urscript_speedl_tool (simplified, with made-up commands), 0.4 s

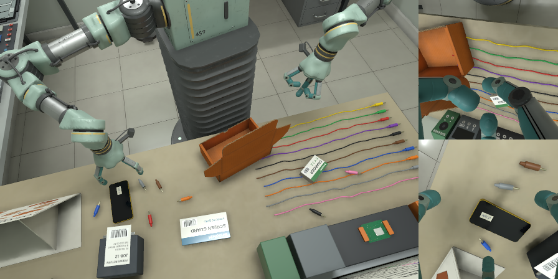R -348 816 364, 0 100 0, 27 0 -96, 121, tips 0 -69 147, 59 34 147, -59 34 147. L 251 739 582, -27 95 -15, 63 29 72, 9, tips 0 0 147, 17 -10 108, -17 -9 109. Base. Camera 944, -6 87 49, 100 7 0

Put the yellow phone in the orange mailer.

right: speedl(in_tool([-0.065, 0.038, 0.087, -0.01, -0.01, -0.02]), a=5)
right: rq_move(72)
right: set_thumb([0.000, 0.021, 0.002])
right: set_index([-0.015, -0.008, 0.002])
right: set_middle([0.015, -0.010, 0.001])
left: speedl(in_tool([0.000, 0.000, 0.000, 0.00, 0.00, 0.00]), a=5)
left: rq_move(238)
left: set_thumb([0.000, 0.000, 0.000])
left: set_index([0.000, 0.000, 0.000])
left: set_middle([0.000, 0.000, 0.000])
set_base([0.000, 0.000, 0.000])
